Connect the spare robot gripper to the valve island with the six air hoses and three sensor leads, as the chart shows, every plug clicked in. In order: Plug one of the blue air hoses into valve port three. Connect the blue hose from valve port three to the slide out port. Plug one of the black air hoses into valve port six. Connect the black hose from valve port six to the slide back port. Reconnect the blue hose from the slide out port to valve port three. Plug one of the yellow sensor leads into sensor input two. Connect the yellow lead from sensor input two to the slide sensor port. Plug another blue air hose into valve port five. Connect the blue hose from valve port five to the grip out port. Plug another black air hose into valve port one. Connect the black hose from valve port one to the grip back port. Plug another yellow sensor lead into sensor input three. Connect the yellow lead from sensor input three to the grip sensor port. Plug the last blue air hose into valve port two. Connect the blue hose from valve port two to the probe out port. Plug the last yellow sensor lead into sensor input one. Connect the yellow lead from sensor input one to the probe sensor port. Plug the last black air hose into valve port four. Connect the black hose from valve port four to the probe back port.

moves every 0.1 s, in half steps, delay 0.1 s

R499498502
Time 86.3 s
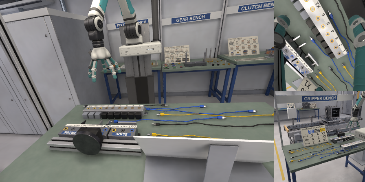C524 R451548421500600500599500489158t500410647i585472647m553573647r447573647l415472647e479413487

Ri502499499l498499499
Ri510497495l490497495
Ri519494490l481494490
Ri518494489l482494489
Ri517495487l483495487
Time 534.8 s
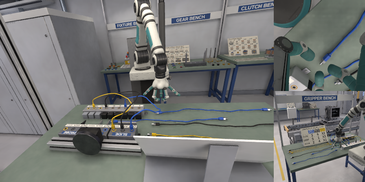C524 R530602426500600500477500403031t500475631i611464631m513518632r487518632l387463629e516462489

Rr499502501
Ri501500499m501501500
hold
hold
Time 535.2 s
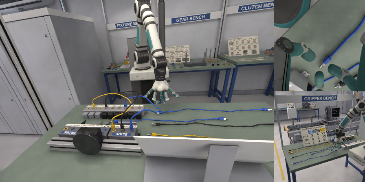C524 R530603426500600500477500403033t500475632i612464630m514520633r486520633l389464631e516462489

hold
hold
R497498500
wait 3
R494518495500506500500t500498500m501501500r499501500
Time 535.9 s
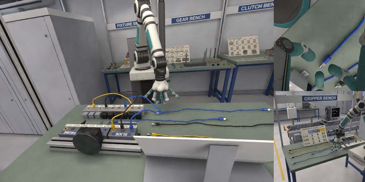C524 R530603425500600500477500403034t500475632i611464631m515520633r486520633l389464631e516462489

R490536487500512500500
R485544476500514500500m501502500r499502500
R484544468500512500500r499501500
R486536462
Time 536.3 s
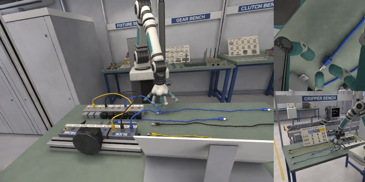C524 R528611421500600501469500405037t500473632i611464631m515521633r485521633l389464631e516467479

R489526464498502499500
R496522479
R499524494
R499520502
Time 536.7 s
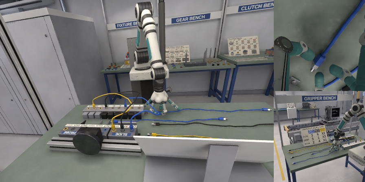C524 R526618415500600500467500406038t500473632i611464631m516522633r484522633l389464631e517471472

R499512502
hold
R499500502
Rt500502500m499498500r501499500
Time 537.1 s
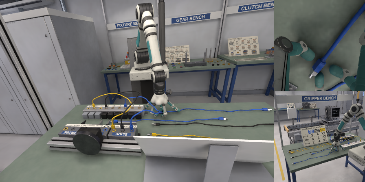C524 R526620415500600500467500405038t500473632i611464631m516522633r484521633l389464631e517472471

Rt500505500m497496500r503496500
Rm497496500
Rt500504500m497496500r503496500
Rt500504500m497496500r503496500
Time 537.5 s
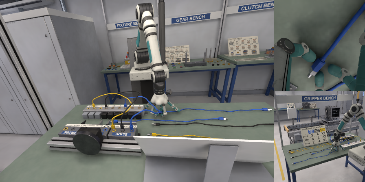C524 R526620415500600500467500405029t500478632i611464631m513518633r487518633l389464631e517472471

Rt500504500m497496500r503496500
Rt500499500m497496500r501498500
Rm497496500r499500500
Rm497496500
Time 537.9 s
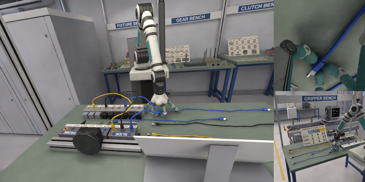C524 R526620415500600500467500405022t500479633i611464631m510514633r489516633l389464631e517472471

Rm497496500
Rm497496500
Rm497496500
Rm497495500
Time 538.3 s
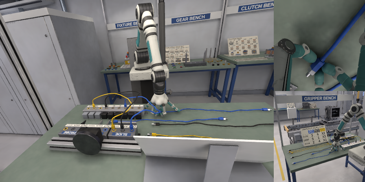C524 R526620415500600500467500405019t500478632i611464631m507509633r488516633l389464631e517472471

Rt500502499m499498498r502498499
Rt500506497i499500501m498497496r504495497l501500501
Rt500509495i496501504m496495494r505493495l505501504
Rt500509495i493502506l507502506
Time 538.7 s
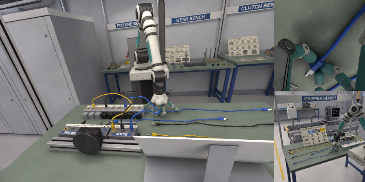C524 R526620415500600500467500405015t500480632i611464631m505508632r490513631l389464631e517472471

Ri492503506m496493495r503496497l507502505
Rl506502505
Ri494502505l506502505
Ri494502505l506502505
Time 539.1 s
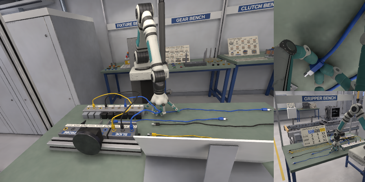C524 R526620415500600500467500406013t500481632i607466634m504508632r491512630l394465635e517472471

R498500503
R497490508
R498480516i493502505l505502504
R496476535500494500500
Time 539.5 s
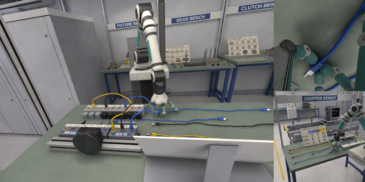C524 R526619416500600500467500406013t500481632i604467637m504508632r491512630l398467638e516471473

R495476554500488500500i496501503
R494482568500482500500t500508495i496501503
R494492571500478500500
R495508554500482500500i500499500
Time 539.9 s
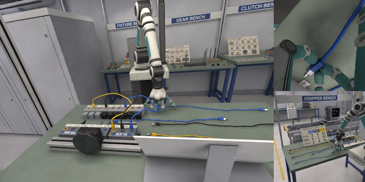C524 R525615428500600500477500403013t500481632i599469641m504508632r491512630l400467640e515465482

R494520531500490500500
R498524513
R499518504
R498510503t500505497i503499498m500497497r501499499l497499498
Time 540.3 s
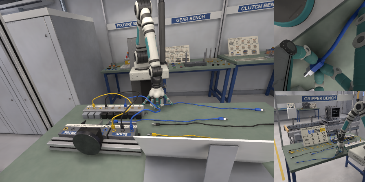C524 R525618433500600500484500401013t500481632i600467640m504508632r491512631l400467640e516466480

Rt500500499i508498494m505504499r498503501l495498496
R499506502t500497500m508509500r496506502l490497492
Rt500495501m508510501r495506502
Ri506498495l492498493
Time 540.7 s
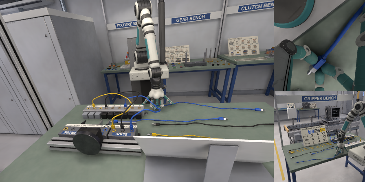C524 R525619433501600501483501401022t500480632i607465634m510514632r489516632l394465635e516467479

Ri506498494m502503501
Ri507497493l497499497
Rt500501500i505498495l497499497
R496500502i503499497
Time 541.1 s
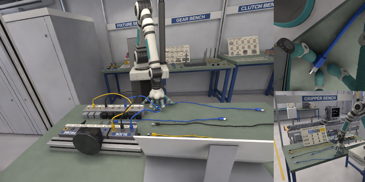C524 R525620433500600500483500401030t500477633i612463630m513518633r487519633l389464631e516467479

R493502502i499500500
R493502502
hold
hold
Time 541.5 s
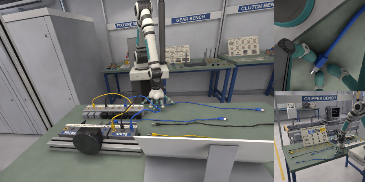C524 R524620433500600500483500401029t500478633i612463629m513518633r487519633l389464631e516467479

Rt500502500m499498500r501498500l498499498
Rt500505500m497496500r503496500
Rt500505500m497496500r503496500
Rt500505500m497496500r503496500
Rm497496500r503496500
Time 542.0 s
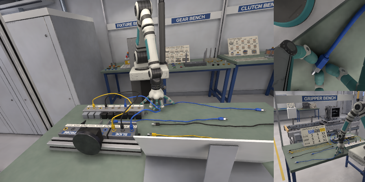C524 R524620433500600500483500401021t500482633i612463629m511515633r489515633l387463629e516467479

Rt500499500m497496500r500500499
Rm497496499r499500499
Rt500503498m499499498r501498498
Rt500507497i499501502m498497497r504495498l502501502
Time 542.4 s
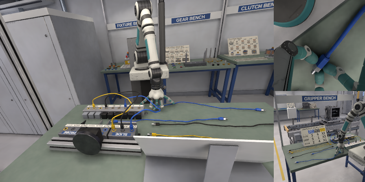C524 R524620433500600500483500401018t500482633i612463629m508511633r489515632l387463629e516467479

Rt500508496i496502504m498496496r504494497l506502505
Ri494502505l508502507
Ri494502505m497495496r504494496l508502506
Rt500507495i494502505l506502505
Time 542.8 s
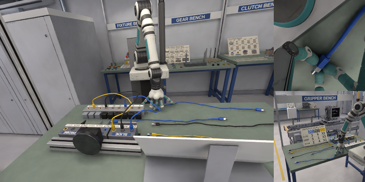C524 R524620433500600500483500401015t500484633i611464631m508512632r490514633l393465635e516467479

Ri494502505m496495496
Rt500508494m496494495r505493495l506502505
Rl503501503
R499500502t500504496i496501503m498497497r502496497l499500500
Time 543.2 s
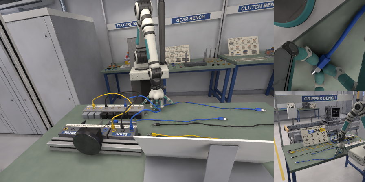C524 R524620433500600501483501401015t500484632i610464631m508511632r491514632l394466636e516467479

Rt500497499i500500501m503503499r499501499l499499499
Rt500493500i502499498m506507500r496505500l495498495
Rt500493501i502499498m506508501r496506500
Rt500494501i502499498r496505501l494498495
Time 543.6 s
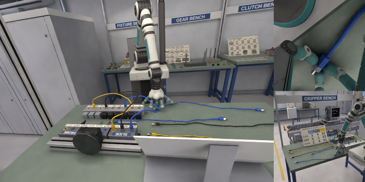C524 R524620433500600500483500401024t500480632i611464630m512515631r488516632l392465633e516467479

R499498502t500498501i502499498m501502501r498502501
Ri501500499
Rt500501500
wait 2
R502498504500488500500i500500501
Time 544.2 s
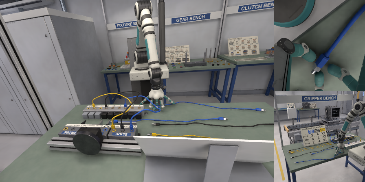C524 R524620433500600500483500401031t500477633i613463629m514519633r486519633l387463629e516467479

R504498505500476500500
R508498506500464500500
R510498507500456500500
R508498506500460500500
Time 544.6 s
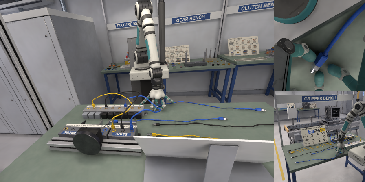C524 R525620434500600500504500400031t500477633i613464629m514519633r486519633l387463629e517467480

R506500505498470499500
R503500502498484499500
R500500503500494500500t500502500m499498500r501498500
Rt500505500m497496500r503496500
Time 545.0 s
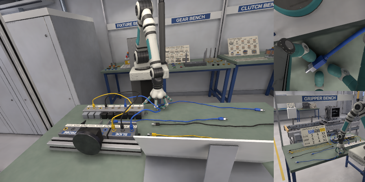C524 R527620435500600500522500403031t500477633i613464629m514519633r486519633l387463629e517467480

Rt500505500m497496500r503496500
Rt500505500m497496500r503496500
Rt500505500m497496500r503496500
Rt500505500m497496500r503496500
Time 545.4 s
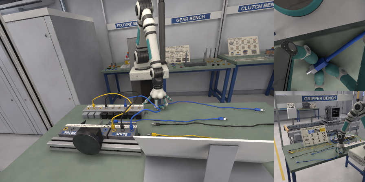C524 R527620435500600500523500403020t500483633i613464629m510514633r489515633l387463629e517467480

Rt500499500m498498500r500500499
Rt500503497i499500501m499498497r502497497l502501502
Rt500506494i495501504m497495495r504495495l505502505
Rt500509494i494502505m496494495r505493495l506502505
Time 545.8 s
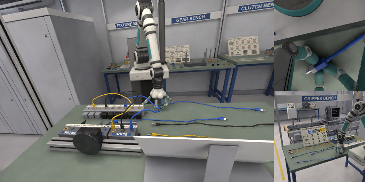C524 R527620435500600500523500403017t500484633i613464630m509513632r490514632l388463630e517467480

Ri494502505r504494496l506502505
Ri494502505m497494496r502495497l506502505
Ri494502505l506502505
R499498502i494502504l506502505
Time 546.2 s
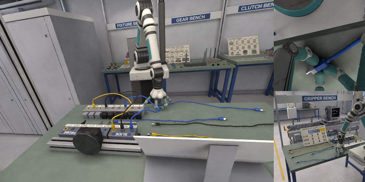C524 R527620435500600500523500403015t500485632i605466636m508513632r491513632l393465634e517467480

Ri494502504l506502505
Rt500506496m498495497r501496498l504501503
Rt500502499i501500499m499498499r500499499l501500501
Rt500499500i504499498m500501500r500501500
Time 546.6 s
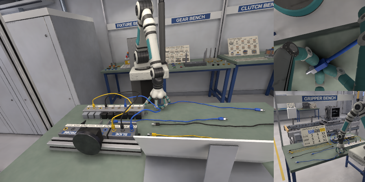C524 R527620435499600500522500403015t500485632i599468640m508513632r491513632l395466636e517466480

hold
Rt500499499m501501499r500500499
Rr499501499l500501500
Rt500498500i500500499m502501500r498501500l500501500
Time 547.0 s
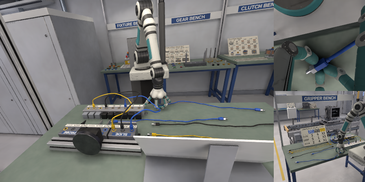C524 R527620435499600500523500403019t500483632i603467638m509514632r491515631l394466635e517467480

Rt500498500m501501500r498501500
Rt500499500r499501500l501500501
R503498502i501500499r501500500
R508498503t500502500i513495489m500499501r500499501l493497493
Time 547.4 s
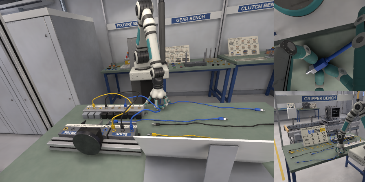C524 R527620435499600500522500403021t500481632i599468641m510515632r489516631l394466636e518466480

Rt500505500i514495488m498496501r501497501
Rr502496501
Rt500500501m497496500
Rt500502498m499498498r501499498
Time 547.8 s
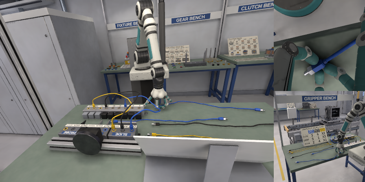C524 R528620435500600500523500403017t500484633i608465634m509513633r490514633l392465633e518466480

Rt500505496i502500498m498496496r502497496l498500498
Rt500509493i499501501m497495494r503495494l501501501
Rt500508494i496501503r503495496l504501503
Rt500508495i496501503m497494496l505501504
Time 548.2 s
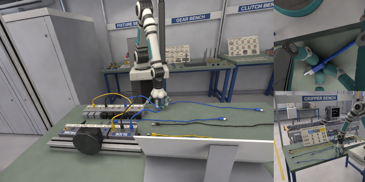C524 R528620435500600500523500403014t500485632i606466636m508512632r491513631l394465635e518466480

Ri497501502r501496498l505501504
Rt500506497i499500501r501495498
Rr501494497l504502503
hold
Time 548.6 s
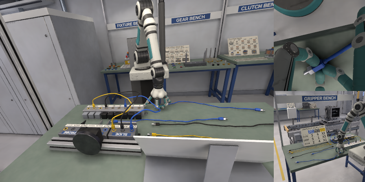C524 R528620435499600500522500403013t500486631i599468641m507512632r492513631l396466637e518466480

R499500502t500507495m498492495r502493496
R497494500t500508494m497491494r502492495
R496486499500502497500t500509494i499501500l505501503
R491476496499506494500t500510493m497490493r503491494l504501503
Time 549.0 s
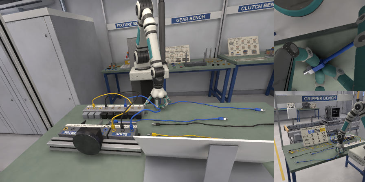C524 R528618435500600500522500402013t500486631i600467640m507512632r492513631l399467639e517466481

R485468494498514489500i498501501l504501503
R477464488499526482500i495502503
R470464483500536477500i494502504l499500500
R467472477501540476500
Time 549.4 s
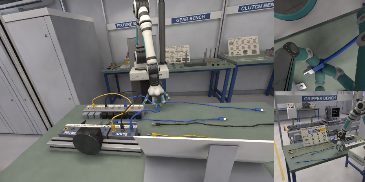C524 R523612432511599498504498400012t500486631i595469643m507512632r492513632l402468641e511463486

R464480475502536477500
R462488477502524484500
R464494478500514490500m495491493r504492494
R475498483
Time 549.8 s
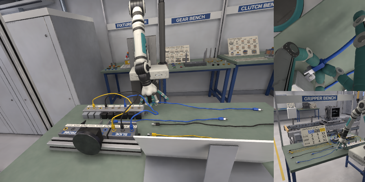C524 R516609426524597496484500401012t500486631i593470644m507512632r492513632l402468641e506463485

R483500490
R491500496
hold
hold
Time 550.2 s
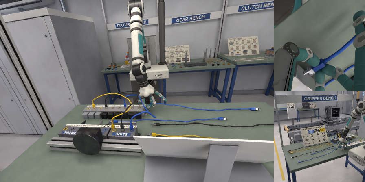C524 R514609424524597496484500401012t500486631i593470644m506512632r492513632l402468641e505464484

R496506505
R491512506
R482510507
R475502506
R481496506
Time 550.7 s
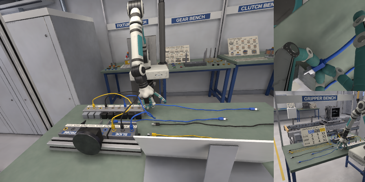C524 R512611425524597496484500401012t500486631i593470644m506512632r492513632l402468641e503465483

R490494503500502500500
R492490501
R490486500
R490484500
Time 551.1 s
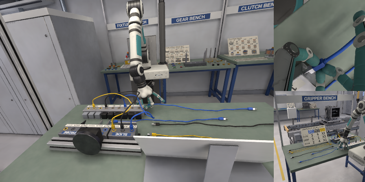C524 R511610425524597496483500401012t500486632i593470644m507512632r494513632l402468641e503464484

R490484500
R492488501t500511491i501500499m495491493r503490493
hold
hold
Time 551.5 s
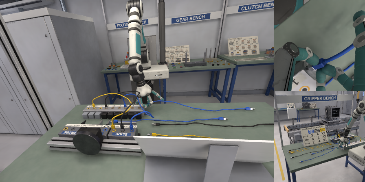C524 R510608426524597496483500401012t500485633i593470644m507511631r494513632l402468641e503463485

Rt500512491i498500501
R494496501
R492492504
R490488507
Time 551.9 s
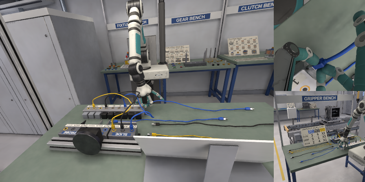C524 R510608426524597496483500401012t500485633i592470644m507511631r494513633l402468641e503463486

R487488508
R487488508
R488490506
R491490506
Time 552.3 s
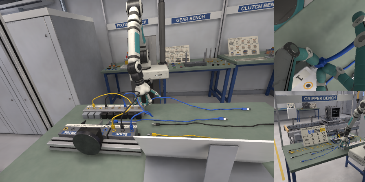C524 R508606427524597496483500401012t500486633i591470645m508511632r495512631l402468641e502462488

R492494504
hold
Rt500512490m492491491
hold
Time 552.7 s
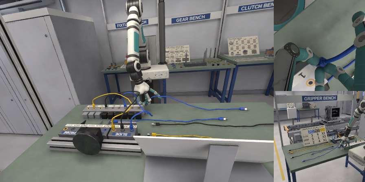C524 R507605427524597496483500401009t500486633i591470645m509511633r495508628l402468641e502462489

hold
hold
R506498505
R518498509499498504500t500511491m492491492r502497499
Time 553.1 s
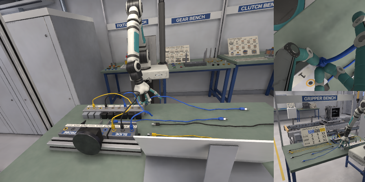C524 R508605428523597496483500401008t500486633i591470645m509511633r495507627l402468641e502462489

R539506515502496517500
R557518518505494526500t500510492m493492493r501498501
R560528517504494528500
R548532513502494524500t500509493
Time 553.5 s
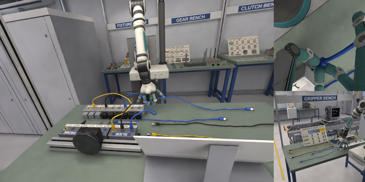C524 R517609430508600499487500401006t500488633i591470645m507513634r497505625l402468641e510462488

R526526509501496516500m495490492
R508518506
Rr499501503
R499502502
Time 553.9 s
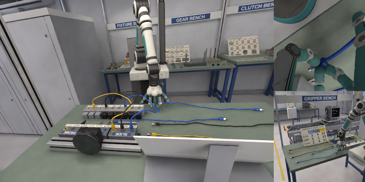C524 R521614432500600500489500401005t500488633i591470645m506513634r497504625l402468641e513464484

R499498502500500500500
R499498502t500508494
hold
hold
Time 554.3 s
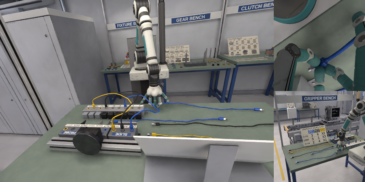C524 R521614432500600500489500401005t500488633i591470645m506513634r497504625l402468641e513464484

R503502500t500507494m496490493
R506506499t500506495m497491494r498502504
R507508498t500505495m497492494r498503504
R504510498t500504496m498492495
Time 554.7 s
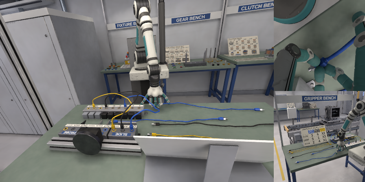C524 R522615431500600500489500401005t500488633i591470645m506513635r497504625l402468641e514465483

R503514500m498493495r497503505
R503516500r497504505
R504516498t500504497
R503514500t500503497m498495496r498503503l499500499
